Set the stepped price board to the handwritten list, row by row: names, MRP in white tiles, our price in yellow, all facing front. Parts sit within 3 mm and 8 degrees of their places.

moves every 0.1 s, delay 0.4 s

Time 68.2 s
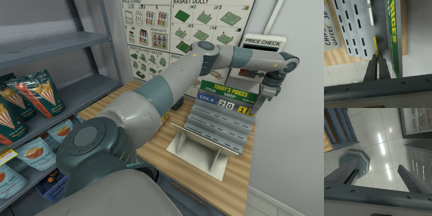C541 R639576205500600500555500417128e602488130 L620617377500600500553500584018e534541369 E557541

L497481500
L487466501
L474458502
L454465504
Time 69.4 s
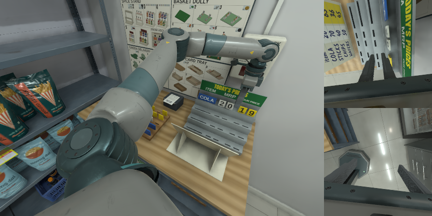C541 R639576205499600500555500417128e603488130 L590606380501600501554499584021e505533383 E557541

L424517507
L424517506
L425517506499500501503
L425517506e429517495
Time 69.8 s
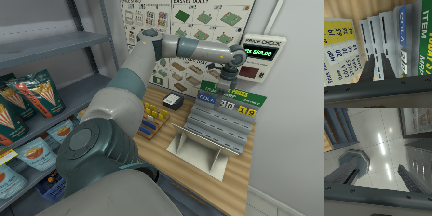C541 R639576205499600500555500417128e603488130 L566612382501600501554499584021e481537389 E557541

L425517506
L425517506
L425516506
L425517505
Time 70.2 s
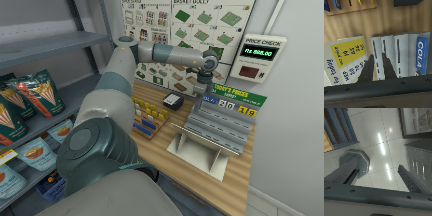C541 R639575205500600500555500417128e603488130 L542618384500600500553500585024e457543389 E557541

L425517505
L425517506
L426516506500500500503
L426516506
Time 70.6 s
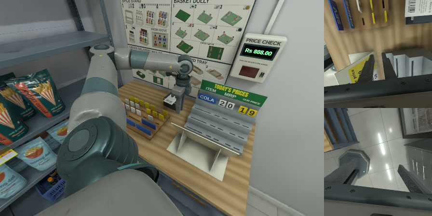C541 R639575205500600500555500417128e603488130 L518623386500600500553500584024e433550383 E557541

L425516505e440527454
L425516506
L426516505
L426517505
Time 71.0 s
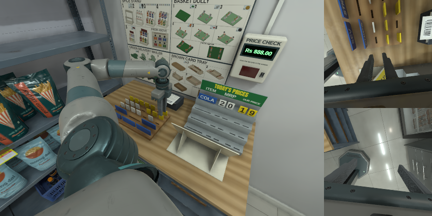C541 R640575205500600500555500417128e603488130 L494628388501600500554500584027e410559371 E557541

L426518505e460518450
L430518506e464514452
L436518505e471513457
L452517503
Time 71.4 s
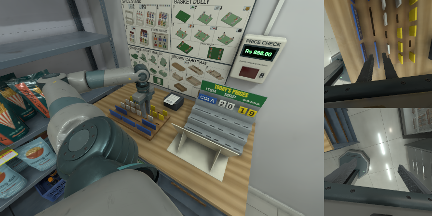C541 R640576205500600500555500417128e604488130 L470635390501600499554500584027e393568354 E557541

L468514502
L484510500
L493505500
hold
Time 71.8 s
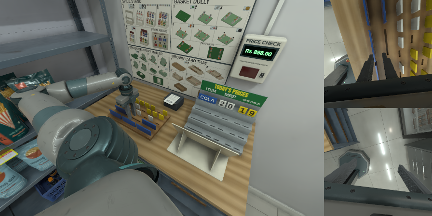C541 R640575205500600500555500417128e604488131 L449641392501600499554500584027e383572340 E557541

hold
hold
hold
hold
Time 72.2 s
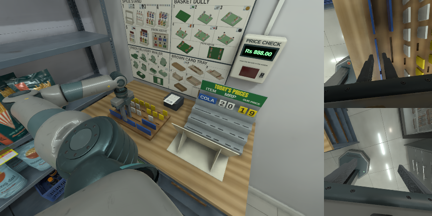C541 R640576205500600500555500417128e604488131 L445643393500600500554500584027e381572337 E557541

L501499499
hold
hold
hold
L500506498
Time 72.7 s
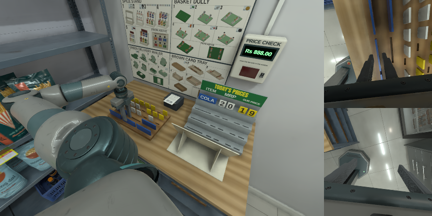C541 R640575205500600500555500417128e604488131 L445643393500600500554500584027e381572337 E557541

L500514498
L500519499
L499520499e502505501
L499514499
hold
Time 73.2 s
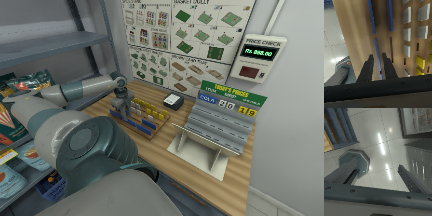C541 R640575205500600500555500417128e604488131 L446644393500600500554500584027e381572337 E557541

hold
L500499499501500500473
hold
hold
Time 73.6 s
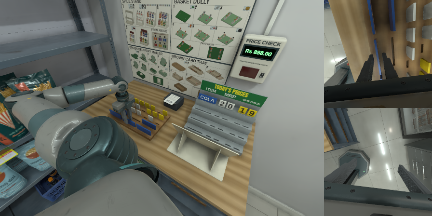C541 R640576205500600500555500417128e604488131 L446651392500600500554500584027e382574337 E557541

hold
L499498499
L499491499
L500481499
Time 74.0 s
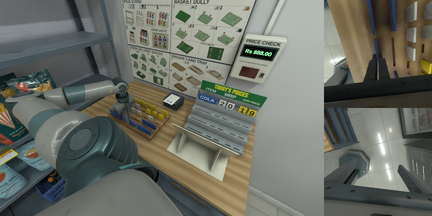C541 R640576205500600500555500417128e604488131 L446651392500600500554500584005e382574337 E557541

L503465499e501495503
L506453499e503494506
L511453499499502500500e506494511
L515461500499506500500
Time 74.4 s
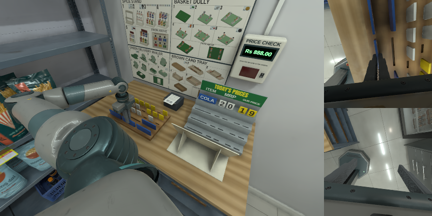C541 R640576205500600500555500417128e604488131 L446649392500600500554500584005e381573337 E557541

L518471500499513501500
L519478500500519501500
L521482500500523500500
L523485500500524500500e513495519
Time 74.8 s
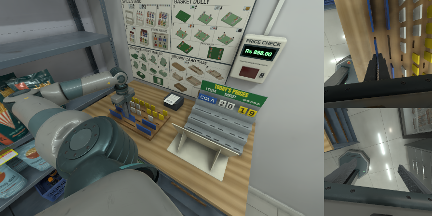C541 R640576205500600500555500417128e604488131 L449635393500600500555500583005e382571339 E557541

L526487500500524500500
L529488500500524500500
L531490500500524499500
L533491500500525499500
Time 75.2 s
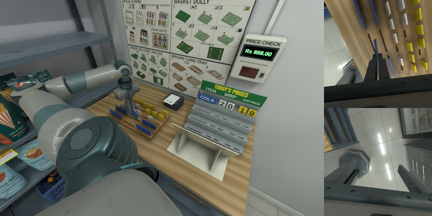C541 R640576205500600500555500417128e604488131 L455629393500600500573500569005e386568345 E557541

L533492500500525499500
L533493500500525499500e522494524
L532493501500525500500
L532494501500524500500
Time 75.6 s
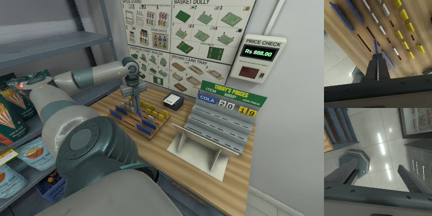C541 R640576205500600500555500417128e604488130 L465626394500600500589500546005e391566353 E557541

L532493501500524500500
L532494500500524499500
L532493500500525499500
L532494500501525499500
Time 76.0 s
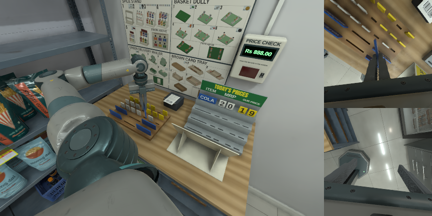C541 R640575205500600500555500417128e604488130 L476623394500600500598500519005e398563361 E557541

L532494501501525500500
L531494501501525500500
L531493500500525500500
L532493500500525499500
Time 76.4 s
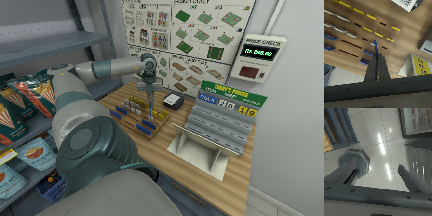C541 R640575205500600500555500417128e604488130 L486622395500600500600500492005e406560368 E557541

L532494500500525499500
L532494500500524500500
L532494500500524500500
L532494501500524500500
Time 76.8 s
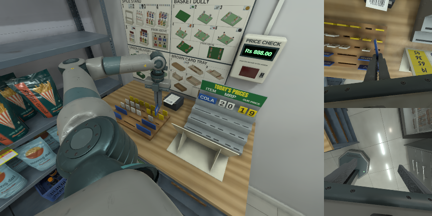C541 R640575205500600500555500417128e603488130 L497620395500600500593500464005e415556374 E557541

L532494501500525499500
L532493500500525499500
L531493500501525500500e532489512
L531493500501525500500e533489512
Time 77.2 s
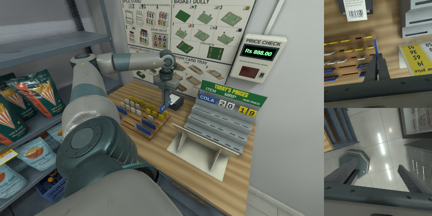C541 R640575205500600500555500417128e603488130 L507619396500600500580500440005e424554379 E557541

L531493501501525500500e534488511
L532494500500525500500
L532494501500524499500
L532494500500524499500
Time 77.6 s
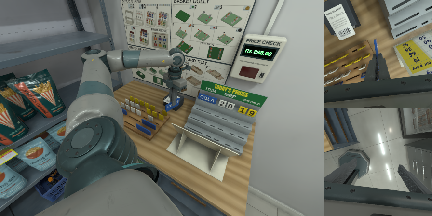C541 R640575205500600500555500417128e603488130 L518617397500600500560500420005e434551383 E557541

L531494500500524499500
L531494500500525500500
L532493501500525500500
L534493501501524500500
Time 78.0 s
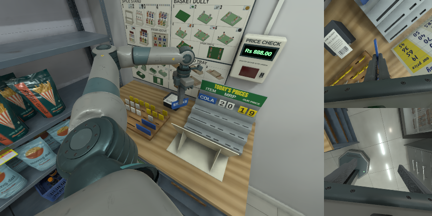C541 R639575205500600500555500417128e603488130 L528615397500600500535500406005e443548386 E557541

L536493501501524500500
L538494500501524500500e541492504
L537496500500524499500e540493503
L535497500500524499500e536492501
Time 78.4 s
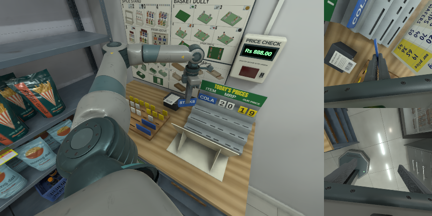C541 R639575205500600500555500417128e603488130 L539613398500600500508500400005e454545389 E557541

L531500500500525499500e532495500
L527501501500525499500e530499500
L523502501500525500500
L519506500500523500500
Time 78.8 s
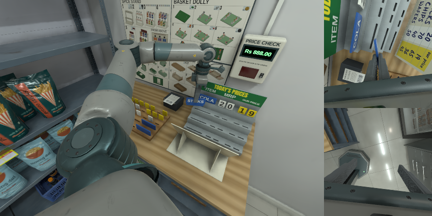C541 R639576205500600500555500417128e603488130 L551613398500600500481500402005e466544390 E557541

L515513500501517500500
L511520500
L506523500
L503521499500502499500
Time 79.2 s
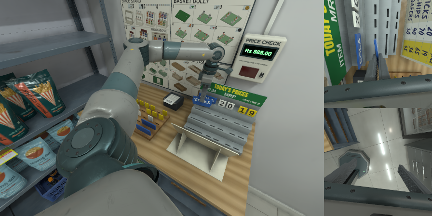C541 R639575205500600500555500417128e603488130 L559613399500600500454500411005e474543390 E557541

L500514499
hold
hold
hold
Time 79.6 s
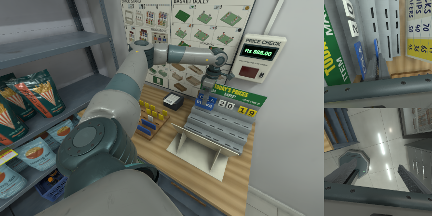C541 R639576205500600500555500417128e603488130 L562620399500600500447500415005e478546390 E557541

hold
L499502500
L499505500
L498509500
L499511499
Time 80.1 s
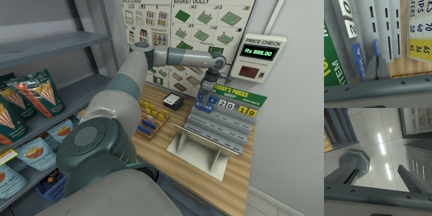C541 R639576205500600500555500417128e603488130 L562622399500600500446500416005e477547390 E557541

L499510499
L499508499500500500513
L499505499
hold
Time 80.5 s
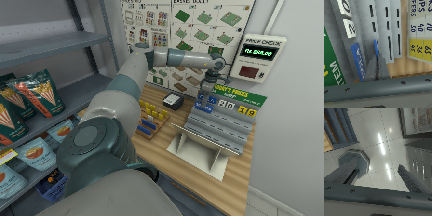C541 R639576205500600500555500417128e603488130 L562625399500600500446500416005e477548390 E557541

hold
L499498499
L499490499
L497481501
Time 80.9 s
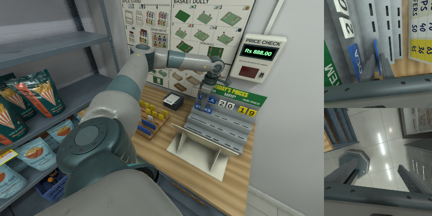C541 R639576205500600500555500417128e603488130 L562627399500600500446500416018e478549390 E557541

L485473508
L470471517500500500503e475489500
L453478525
L441490529
L433501527
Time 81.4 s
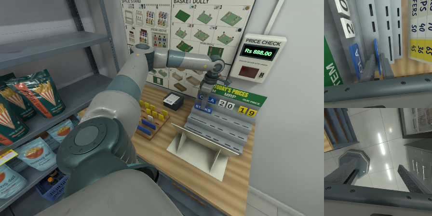C541 R639576205500600500555500417128e603488130 L562624399500600500446500416018e476547390 E557541

L429508523500500501504
L427511519
L427512515
L426513513
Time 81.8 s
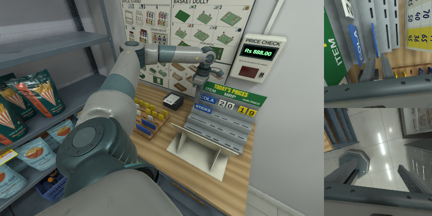C541 R639575205500600500555500417128e603488130 L547618407500600500446500416021e461547390 E557541

L426513512
L426514511
L426514511500500500503
L426514511
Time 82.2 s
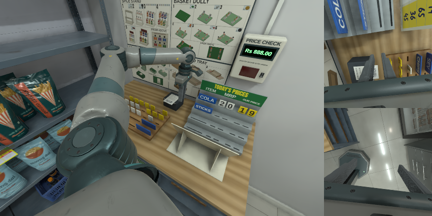C541 R639575205500600500555500417128e603488130 L524622414500600500446500416022e440551386 E557541

L426514511
L426514511
Re501499502 L426514511e458512472
L426514511
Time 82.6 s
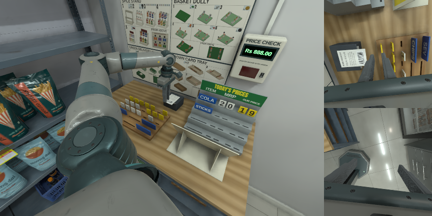C541 R639575205500600500555500417128e603488130 L500627417500600500446500416025e422555378 E557541

L427515510
L427515510500499501503
L427515510
L431515510e476508477
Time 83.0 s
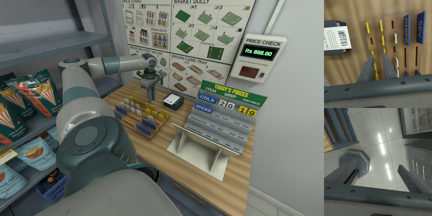C541 R640575205500600500555500417128e604488130 L476632421500600500446500416025e407559368 E557541

L437516509
L453515506
L469514504
L484509502
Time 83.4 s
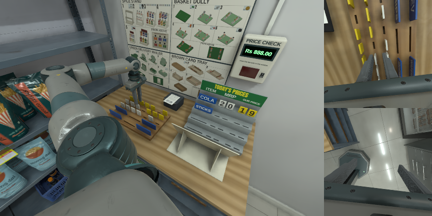C541 R640575205500600500555500417128e604488130 L453637425500600500447500415028e397561359 E557541

L493504500
hold
hold
hold
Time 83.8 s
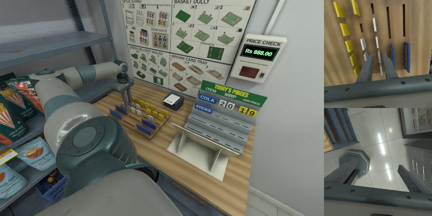C541 R640575205500600500555500417128e604488130 L438642427500600500447500415028e394562356 E557541

L500507499
L500514499
L500520499
L500519499
L499514499500501500500
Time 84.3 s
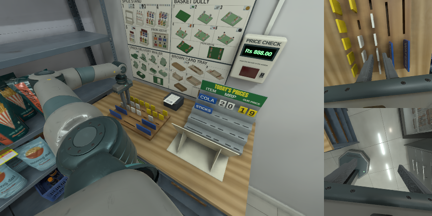C541 R640575205500600500555500417128e604488130 L437643427499600500447500415028e394562356 E557541

hold
hold
L500499498501500499472
Le499504499
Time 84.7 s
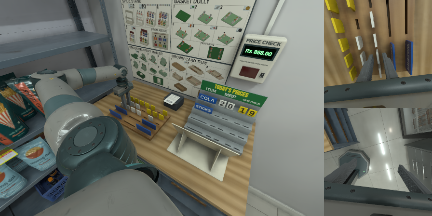C541 R640575205500600500555500417128e604488130 L437649427499600500447499415028e395562357 E557541

hold
L500499499500500500500
L500497499
L500490499
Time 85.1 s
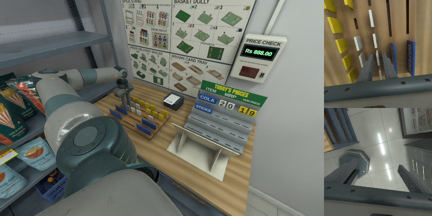C541 R640575205500600500555500417128e604488130 L437651427500600500446500416005e394562356 E557541

L500480499
L503464498e498501498
L506452496e497499497
L511452495500496500500e499499499
